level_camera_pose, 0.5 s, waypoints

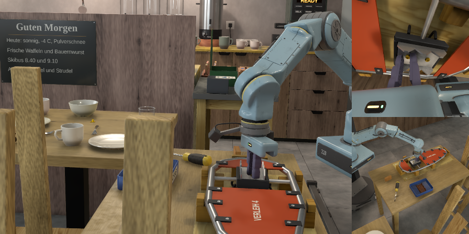R 183 372 1138, -1 100 0, -31 0 95, 15. Base. Camera 445, 0 21 98, 100 -2 0
R546593534499600500469500595015 B500500500

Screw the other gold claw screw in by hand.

R546593534500600500466500594008
